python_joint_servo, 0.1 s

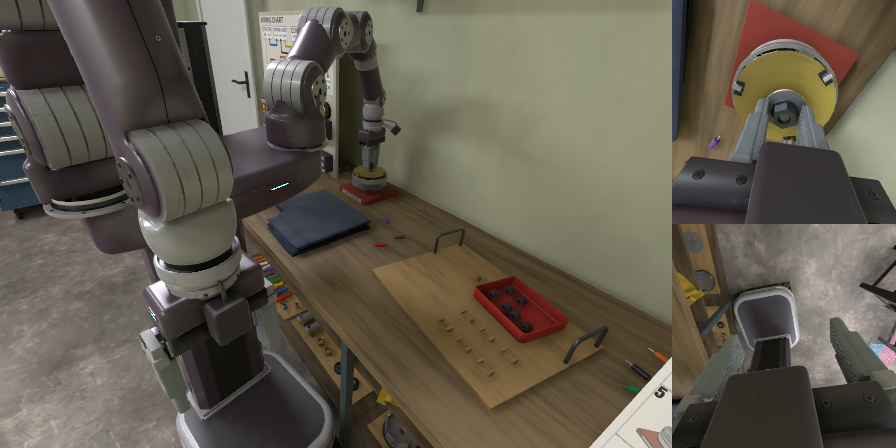R joints -3 15 26 114 0 25 3, 375 -170 236, 0 0 -100, 0 -100 0, 94. L joints 111 53 25 63 0 39 72, -111 645 120, 0 0 -100, -5 100 0, 33. Torso joints 796. Base. Camera 627 -252 555, -61 60 -51, 70 72 1
right.servo_j([-0.054, 0.254, 0.461, 1.989, 0.001, 0.438, 0.053])
right.gripper.move(0.094)
left.servo_j([1.932, 0.930, 0.433, 1.099, 0.005, 0.684, 1.250])
left.gripper.move(0.033)
torso.move(0.796)
base.move(0.000, 0.000, 0.000)

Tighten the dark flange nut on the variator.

left.servo_j([1.932, 0.930, 0.433, 1.099, 0.005, 0.684, 1.251])
